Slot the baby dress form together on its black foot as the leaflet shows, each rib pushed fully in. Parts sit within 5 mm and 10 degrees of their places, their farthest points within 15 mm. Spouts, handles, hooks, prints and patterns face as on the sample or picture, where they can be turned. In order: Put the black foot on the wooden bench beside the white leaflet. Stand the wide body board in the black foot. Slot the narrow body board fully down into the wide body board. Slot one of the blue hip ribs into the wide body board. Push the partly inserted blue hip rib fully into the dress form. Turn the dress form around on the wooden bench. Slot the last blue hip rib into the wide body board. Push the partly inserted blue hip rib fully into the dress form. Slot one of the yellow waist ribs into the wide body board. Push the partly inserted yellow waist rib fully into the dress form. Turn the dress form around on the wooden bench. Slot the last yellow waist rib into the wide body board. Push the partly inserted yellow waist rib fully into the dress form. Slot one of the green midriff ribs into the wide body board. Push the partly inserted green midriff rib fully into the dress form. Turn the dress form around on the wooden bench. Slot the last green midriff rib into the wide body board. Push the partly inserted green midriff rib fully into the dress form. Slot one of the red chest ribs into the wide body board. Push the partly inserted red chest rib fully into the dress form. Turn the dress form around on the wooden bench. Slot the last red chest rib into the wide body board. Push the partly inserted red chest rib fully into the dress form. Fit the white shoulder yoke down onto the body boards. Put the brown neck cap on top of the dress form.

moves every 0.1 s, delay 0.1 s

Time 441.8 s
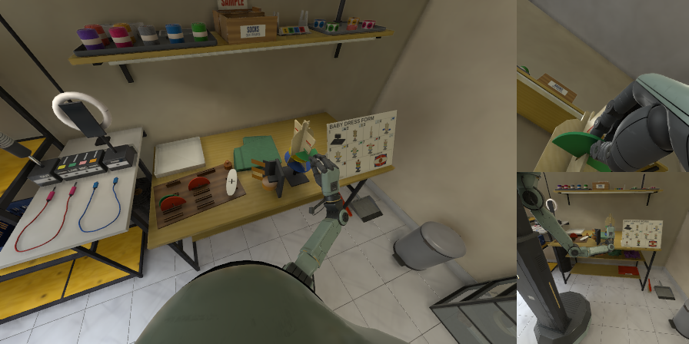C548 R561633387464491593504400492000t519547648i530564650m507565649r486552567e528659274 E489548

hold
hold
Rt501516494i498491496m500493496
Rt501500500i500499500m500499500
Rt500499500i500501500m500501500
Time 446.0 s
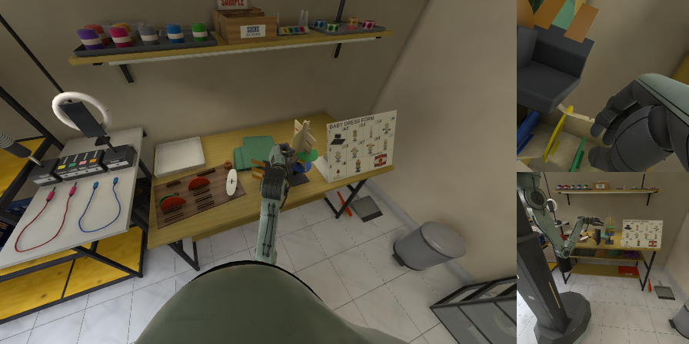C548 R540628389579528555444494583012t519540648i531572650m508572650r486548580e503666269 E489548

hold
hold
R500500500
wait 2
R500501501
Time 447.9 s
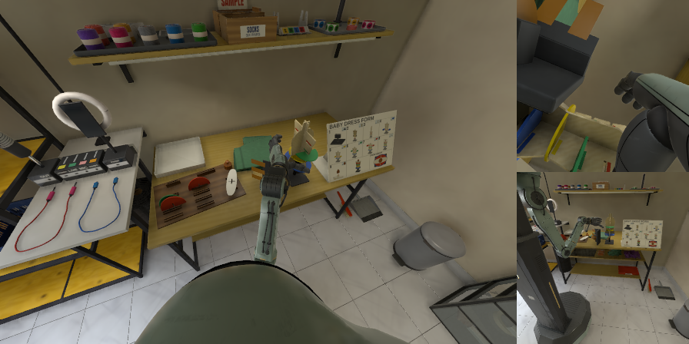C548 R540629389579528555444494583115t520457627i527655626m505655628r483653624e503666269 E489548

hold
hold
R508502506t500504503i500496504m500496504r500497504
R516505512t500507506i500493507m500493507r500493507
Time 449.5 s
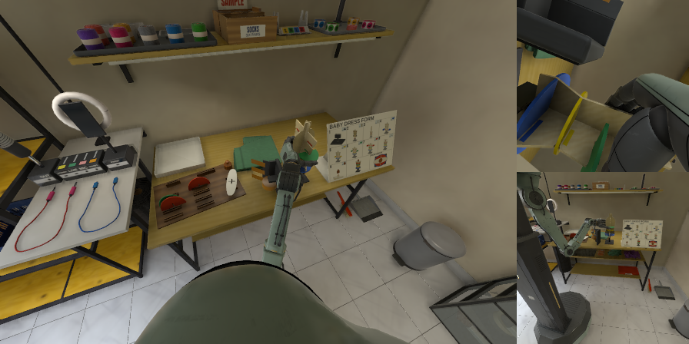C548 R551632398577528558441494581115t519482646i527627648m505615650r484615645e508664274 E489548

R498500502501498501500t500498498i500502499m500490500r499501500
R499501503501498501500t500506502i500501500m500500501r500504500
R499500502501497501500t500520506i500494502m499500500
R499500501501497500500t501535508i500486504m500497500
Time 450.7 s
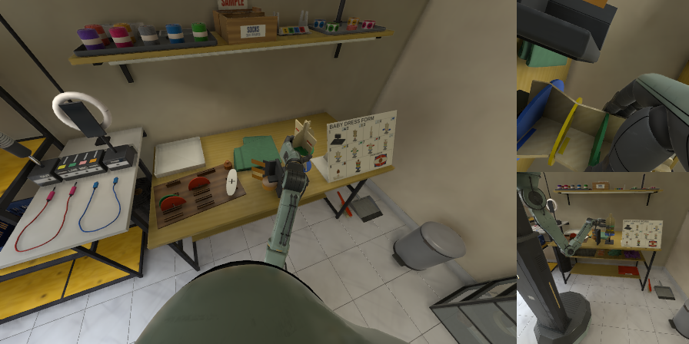C548 R550632401570529565434492575075t520509651i527607653m505601650r484607646e510663275 E489548

Rt499523498m500487498r500496499
Rt499518499i500493500m500489498r500498500
R500500500t500506500i500498500m500496499r500501500
Rt501500500i500501500m501500500r500502501
Rt500501500r500502500
Rm500499500
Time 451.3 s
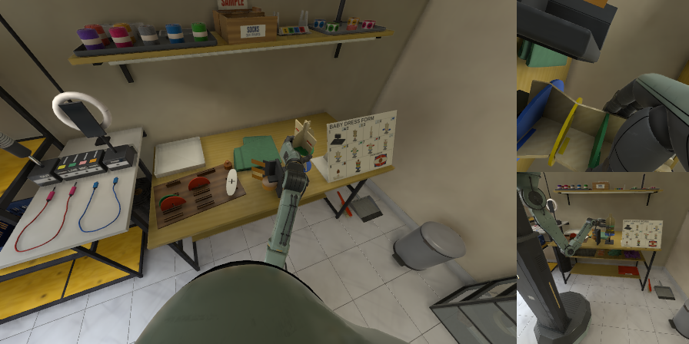C548 R550632401570528565434492575078t520507650i527607652m505601650r484605646e510663275 E489548

hold
R499500499
R495498495i500498501m500498500
R490495490t500503501
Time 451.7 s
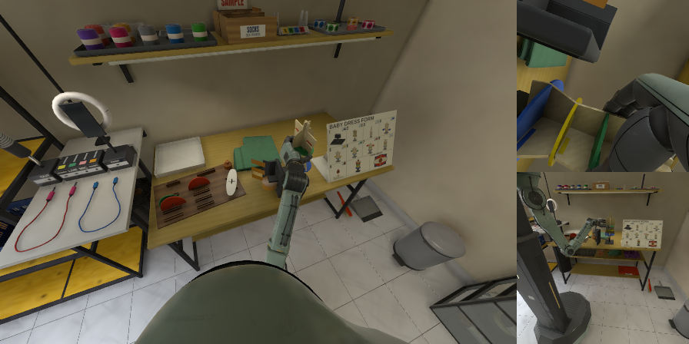C548 R550632400570528566434492574078t520507650i527607652m505602650r484606646e509664274 E489548

R487494487t500504501i500497501m500497500
R487494487i500499500
R488494487t500501500
R487494486m500494499
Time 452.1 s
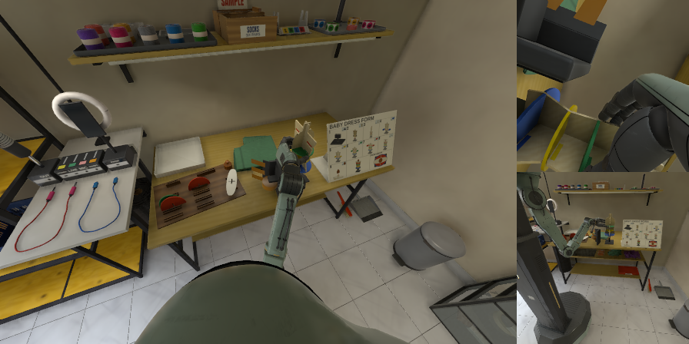C548 R544630395570528566433492574074t520511651i527605653m505604651r484606646e507665270 E489548

R487494486t500501499i500500499m500494498
R488495488t499496499i500504499m500503500r500503500
R493497494t499493498i500507498m500508500r500506500
R498499499t499491498i500507498m500512500r500506500
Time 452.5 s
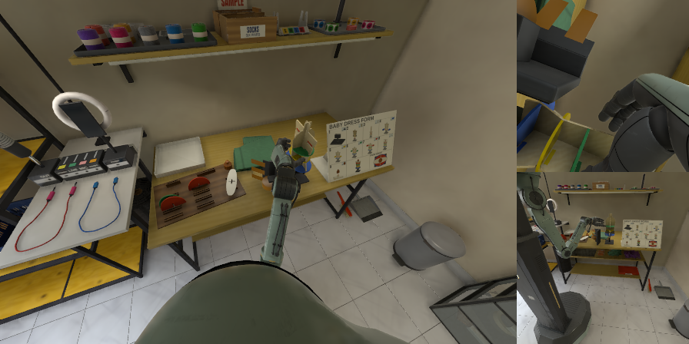C548 R539628390569528566433492574075t520509650i527607652m505600650r484608646e505666268 E489548

Rt500493499m500510500
hold
hold
Rt500499500i500499500
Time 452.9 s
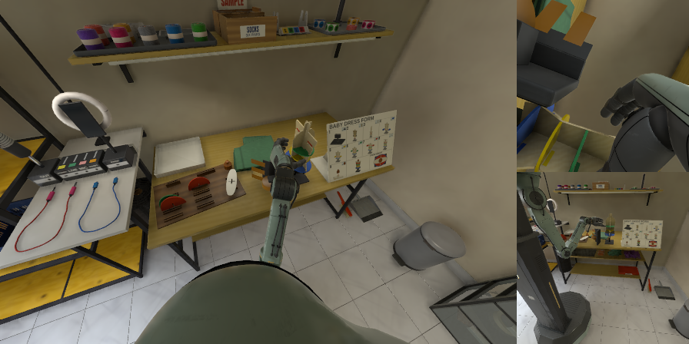C548 R539627390570528566433492574092t520501649i527613650m505612650r484612646e505666268 E489548

hold
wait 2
R493491504498500504500r500499500
R486482510496501509500t500504500i500498500m500498500
R484475515495502513500t500501500i500499500m500499500
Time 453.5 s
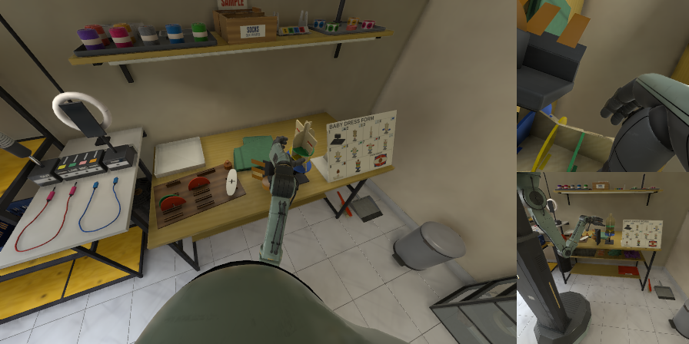C548 R536624392568535565434489575091t520501649i527611650m505612650r484612646e506664274 E489548

R487473518494503516500t500502500m500499500
R493472517493504517500t500499500
R499474516493505517500
R504477514493505517500
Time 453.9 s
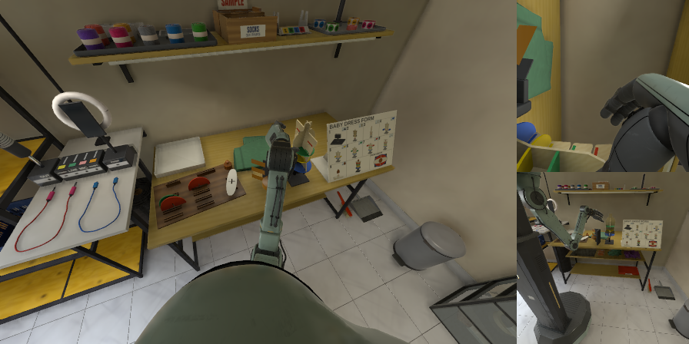C548 R532613399560556556443482580090t520502649i527611650m505611650r484612646e509653296 E489548

R508479513493506516500
R511480512493507516500
R513481511493507516500
R514482510492507516500
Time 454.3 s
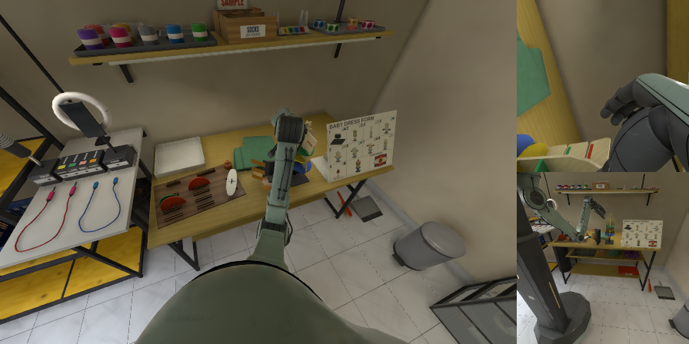C548 R536605404549576543456478587090t520502649i527611650m505611650r484611646e515640312 E489548

R515483510492508516500
R516483510493509515500
R516484509493509515500
R517486508492509515500
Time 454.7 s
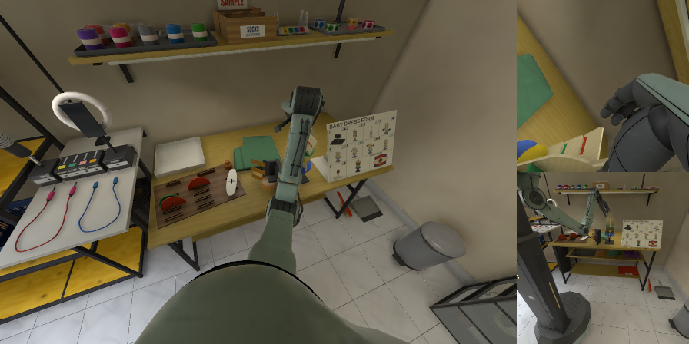C548 R542599407534590528473481594090t520502649i527611650m505611650r484611646e523625322 E489548

R516487508492508514500
R516488507492509514500
R516490506492509514500
R516494506493509513500
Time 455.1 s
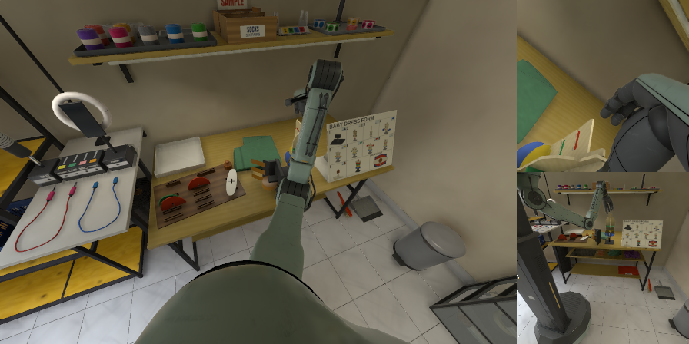C548 R549594410516598511490490599090t520502649i527611650m505611650r484611646e531611328 E489548

R514498505493509512500
R511503503494508510500
R507506502495505507500
R504505501497503504500
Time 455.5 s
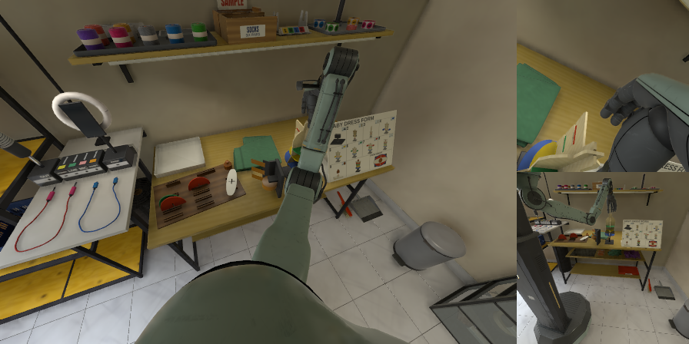C548 R553595411501600500502500600090t520502649i527611650m505611650r484611646e536604330 E489548

hold
hold
hold
R502510499
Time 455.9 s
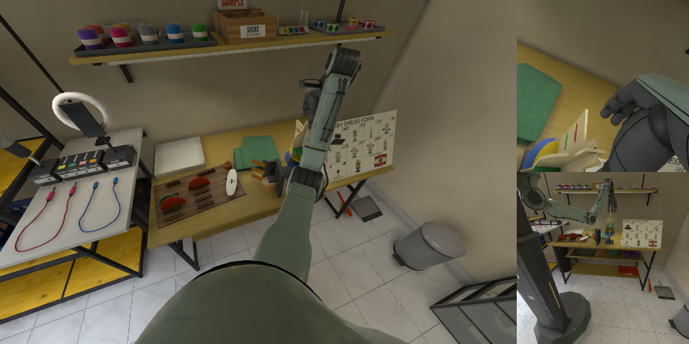C548 R553596411499600500503500600090t520502649i527611650m505611650r484611646e536604330 E489548

R505521498501500499500
R505528497
R502528498
R500525499
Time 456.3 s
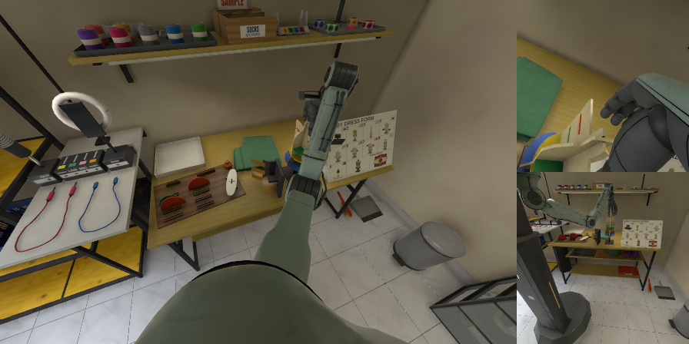C548 R555608410500600501503499600090t520502649i527611650m505611650r484611646e535612326 E489548

R500521500500499500500
R500513500500495500500
R501504500500490500500
R501499499500486500500
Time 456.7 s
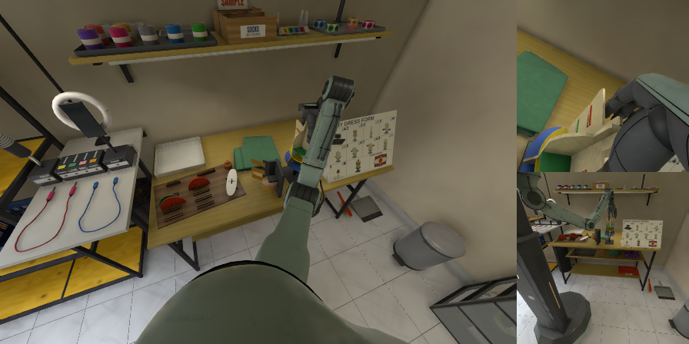C548 R555613410500600501495499600090t520502649i527611650m505611650r484611646e536615324 E489548

R502499499500484500500
R502499499500483500500
R501499499500482500500t492501499
R502499498500480500500t491503500m500499500
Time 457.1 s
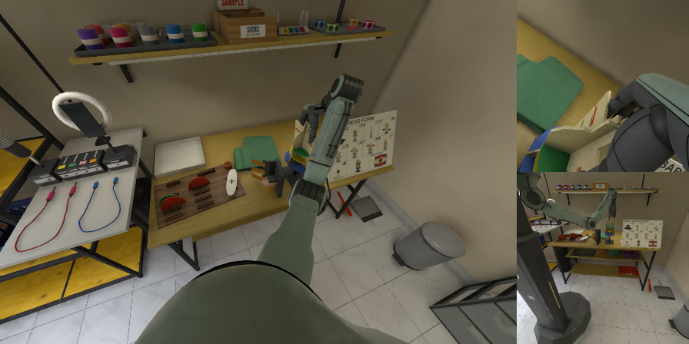C548 R555612410500600500472500596091t527501649i525611650m505611650r484611646e540612324 E489548

R502499498500480500500t493507500i502496500m500498500
R501500499500480500500
R500499499501480500500t494504500m500499500
R501499499501480500500t493502500i502498501
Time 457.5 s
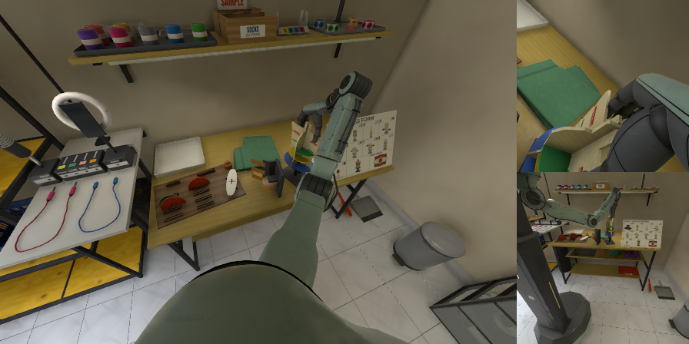C548 R556612409500600501447499585087t526503649i525610649m505609650r484611646e544606325 E489548

R501500498500480500500m500501500
R501500498500480500500t493501500i502499500
R501500499500481500500t493500500
R501500499500481500500i502499500
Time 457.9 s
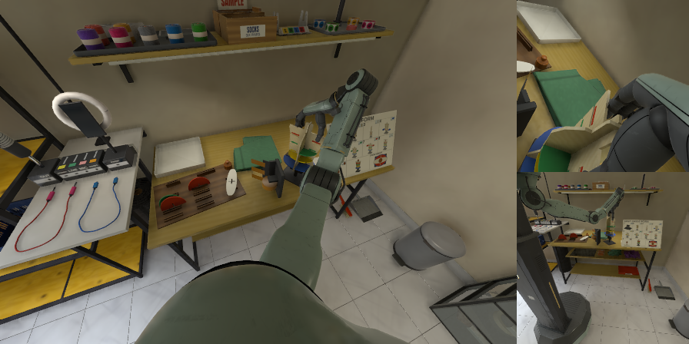C548 R556612409500600501426499568088t526503649i525610650m505610650r484611646e546598327 E489548

R500500499500482500500
R500500499500484500500
R500500499500489500500t493500500
R500500499500503500500
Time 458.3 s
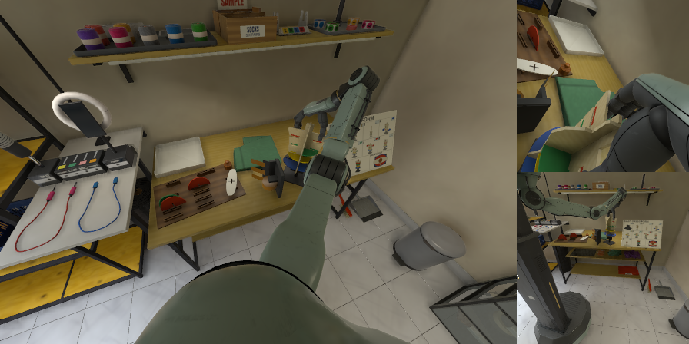C548 R557612409500600500414499552088t526503649i525611650m505610650r484611646e548591329 E489548

R501498499500516500500
R501490499500514500500
R500481499t499499500i500501500m500501500
R500476500
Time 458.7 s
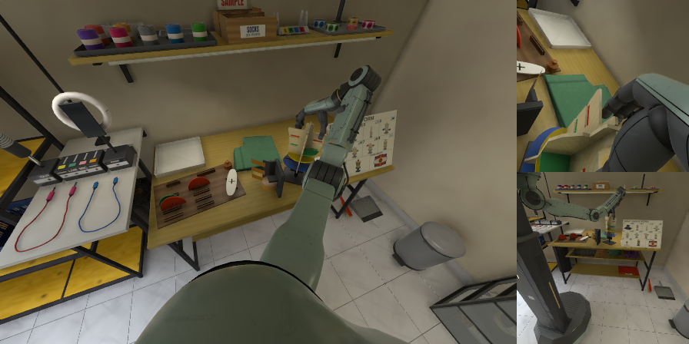C548 R557608408500600501424499565088t519502649i527610650m505610650r484611646e547595328 E489548

R500475500500500500500
R500475500
R500476500
R499485500
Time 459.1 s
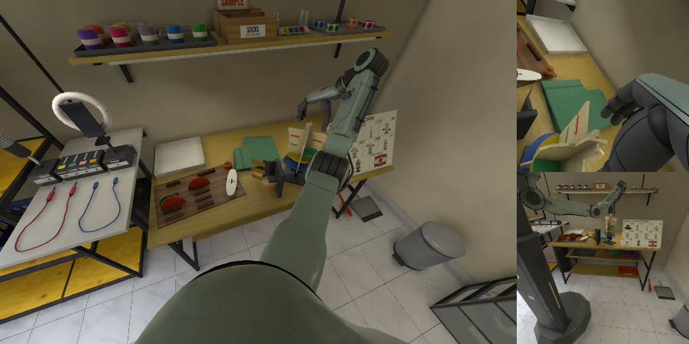C548 R557597408500600501424499565090t519502649i527611650m505611650r484611646e548587329 E489548

hold
R500500500
hold
hold
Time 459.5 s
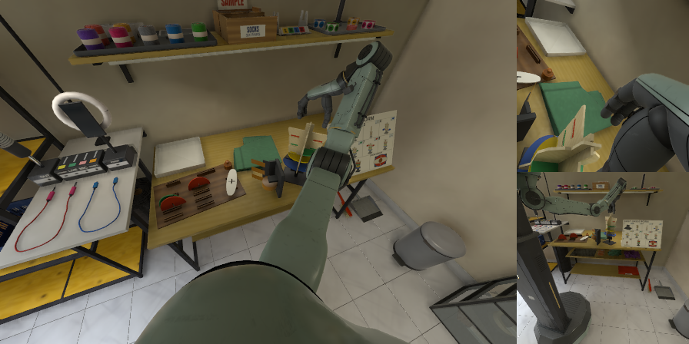C548 R557596408500600501424499565090t519502649i527611650m505611650r484611646e548586329 E489548

hold
R503499503501504501500t500501500i500496500m500497500r500498500
R506497506501509502500t500505500i500493500m500493500r500494500
R508495507502513503500t500508500i500490500m500490500r500491500
R509493507502516504500t500510500i500495500m500495500r500496500
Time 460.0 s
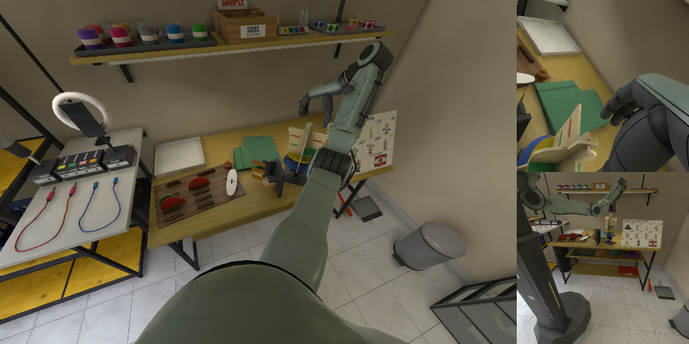C548 R558595410498600502430497572082t519504649i527606650m505606650r484608646e549587329 E489548

R507493506501518504500t500503500i500496500m500496500r500496500
R504492505501518504500t500502500m500498500r500496500
R501493503501518503500t500499500m500499500
R500494501501518503500t500508500i500495500m500498500
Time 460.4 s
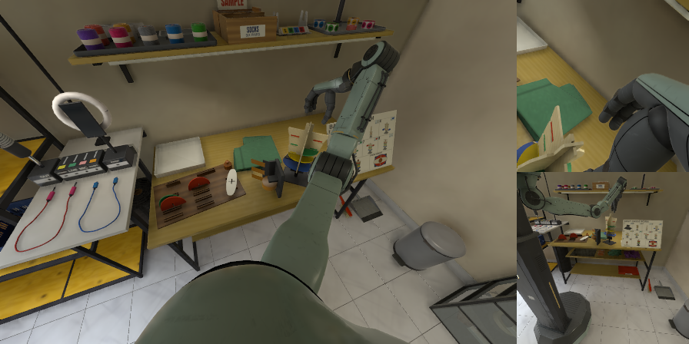C548 R561592413492600505452492588071t520510649i527600650m505601650r484601646e550591327 E489548

R498494499500518503500t500501500i500499500m500499500
R497494498500519502500t500502500i500498500m500498500
R496495498500519502500t500498500i500502500m500500499
R495496498500518502500m500501500
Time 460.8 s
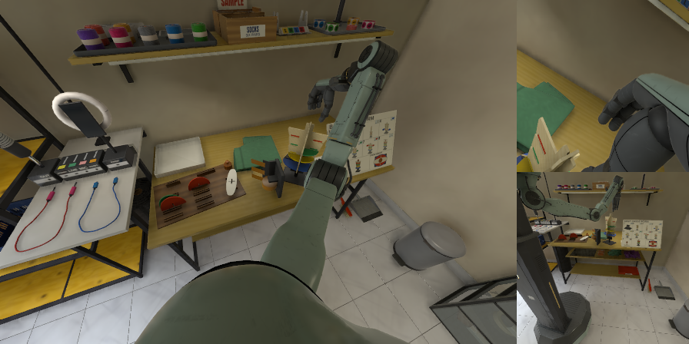C548 R560589413490599508480490597066t519513649i527598650m505599650r484600646e547598327 E489548

R494497498500518501500m500501500
R493498498500518500500
R493499498500518499500
R493500499500519499500
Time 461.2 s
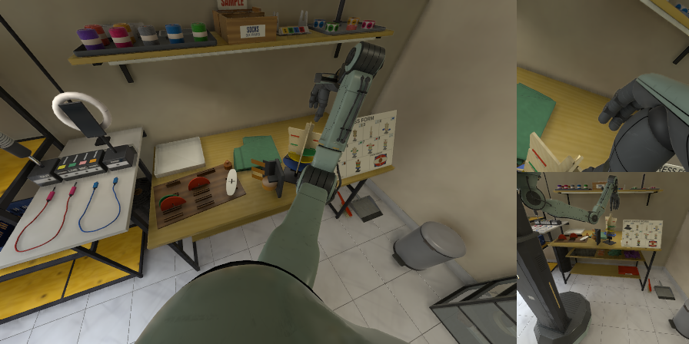C548 R558588412491599511508490599068t519513649i527599650m505600650r484600646e541603328 E489548

R494501500500519499500
R494502500500518499500
R494503500499518498500
R494504501498518498500
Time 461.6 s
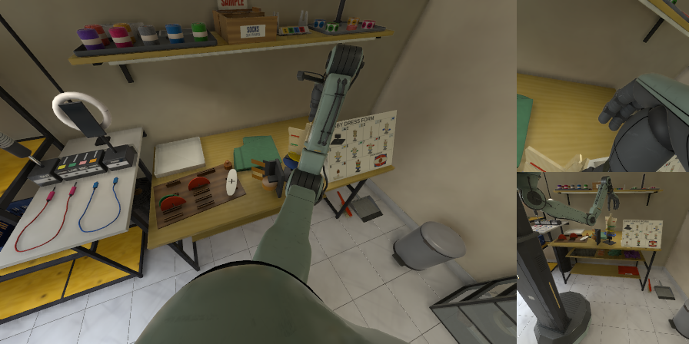C548 R555589412496599513536489593068t519513649i527599650m505600650r484600646e533607330 E489548

R495507501497518498500
R497509500496518498500
R499511497495517499500
R500512494494516500500
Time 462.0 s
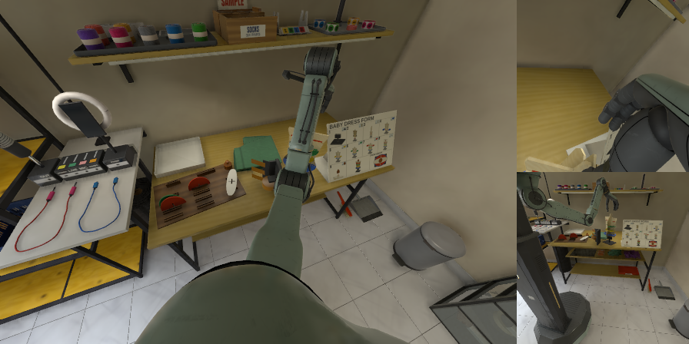C548 R554592411501600509560492580068t519513649i527599650m505600650r484600646e525608332 E489548

R501511492493512501500
R502509492494508501500
R501506495
hold
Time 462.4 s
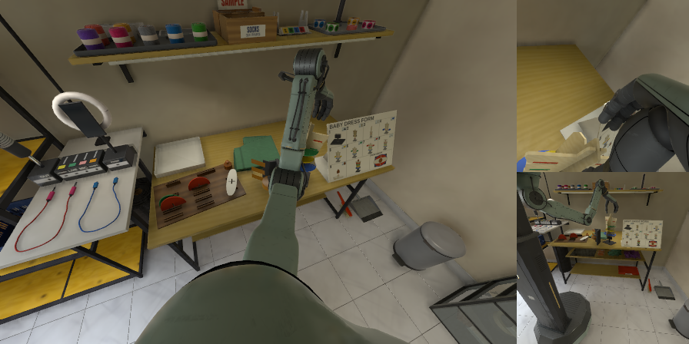C548 R555596408500600501572499569068t519513649i527599650m505600650r484600646e522608333 E489548

R500500499499500500500
hold
hold
hold
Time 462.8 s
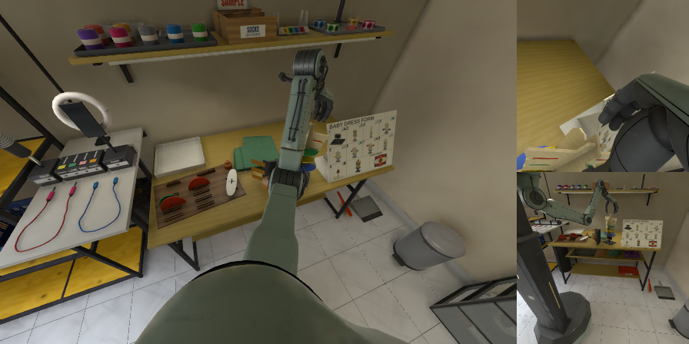C548 R555597407500600500572500569068t519513649i527599650m505600650r484600646e522607333 E489548

hold
R501510498
R503522497500500501500
R504530498
R503532499
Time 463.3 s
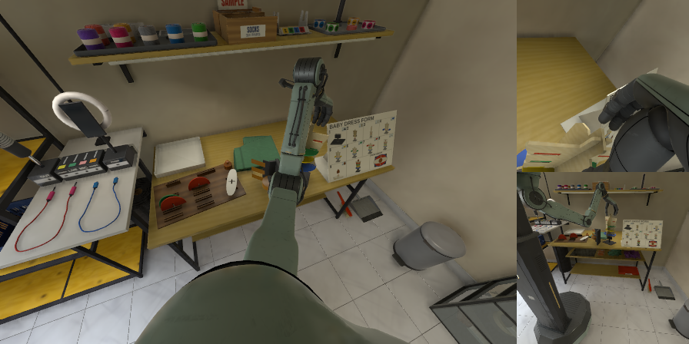C548 R556605407500600500572500569068t519513649i527599650m505600650r484600646e523613330 E489548

R502529500
R500523500501499500500
R500513500501495500500
R501505500500490500500
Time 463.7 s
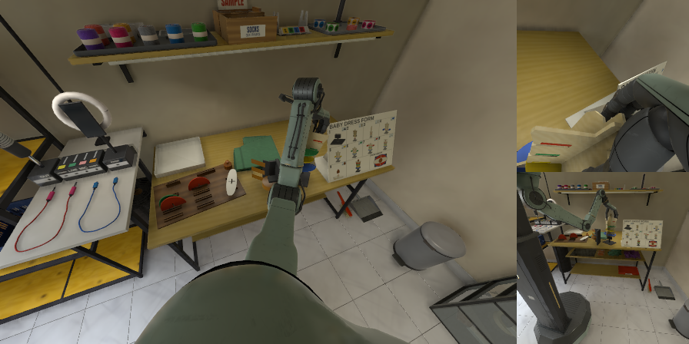C548 R556615407500600500570500571068t519513649i527599650m505600650r484600646e523621326 E489548

R501500500500485500500
R500500500500482500500
R500499500500482500500
R500499500500481500500t498501499i501500500
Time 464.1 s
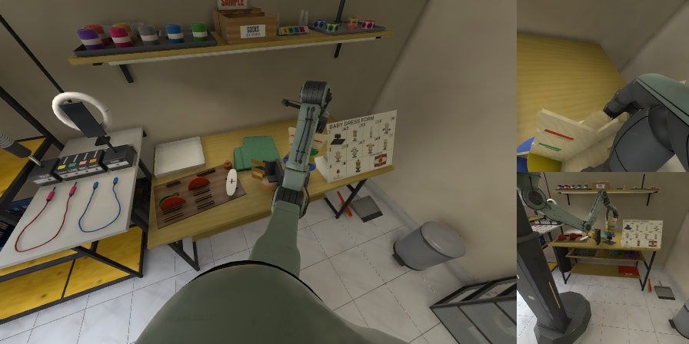C548 R556615407500600500548500588069t525512649i525600650m505600650r484600646e527621324 E489548

R500500501500480500500t495500499
R500500501500480501500t493505499i503497500m500499500
R499499501500479501500t490508500i503494500m500497500
R500499500500478500500i502495500m500498500
